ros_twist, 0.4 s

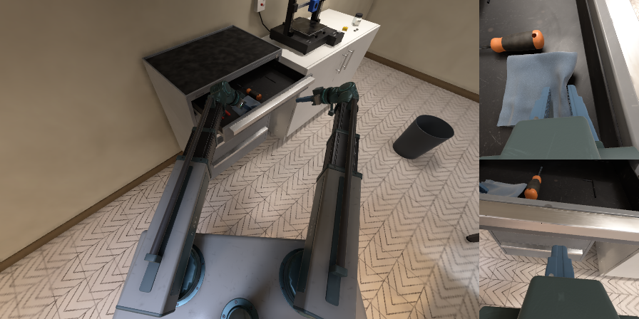R 807 -246 65, 56 57 -60, 72 -70 1, 0. L 775 4 31, 48 -47 -74, -70 -71 -1, 24. Camera 33 3 658, 56 3 -83, 6 -100 0

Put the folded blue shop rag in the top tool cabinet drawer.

right_twist: {linear: {x: 0.000, y: 0.000, z: 0.000}, angular: {x: 0.00, y: 0.00, z: 0.00}}
right_gripper: {position: 0.000}
left_twist: {linear: {x: -0.002, y: 0.014, z: 0.066}, angular: {x: -0.28, y: -0.27, z: 0.00}}
left_gripper: {position: 0.024}
